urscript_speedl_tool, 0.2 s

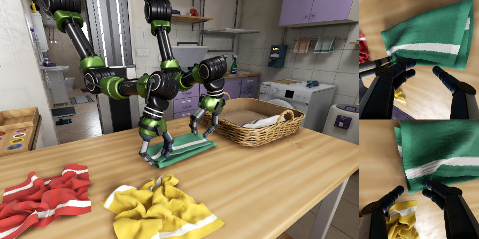R -62 342 546, 19 97 15, 77 -24 59, 37, tips 0 -40 146, 12 14 146, -12 13 146. L 73 298 644, -44 88 -18, 82 47 32, 34, tips 0 37 146, 12 -15 146, -12 -14 147. Base. Camera 1263, 0 36 93, 100 0 0

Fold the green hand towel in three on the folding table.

speedl(in_tool([-0.001, 0.001, -0.008, 0.00, 0.00, 0.00]), a=5) # right
rq_move(176) # right
set_thumb([0.000, 0.000, 0.000]) # right
set_index([0.000, 0.000, 0.000]) # right
set_middle([0.000, 0.000, 0.000]) # right
speedl(in_tool([0.000, 0.000, 0.000, 0.00, 0.00, 0.00]), a=5) # left
rq_move(185) # left
set_thumb([0.000, 0.000, 0.000]) # left
set_index([0.000, 0.000, 0.000]) # left
set_middle([0.000, 0.000, 0.000]) # left
set_base([0.000, 0.000, 0.00])
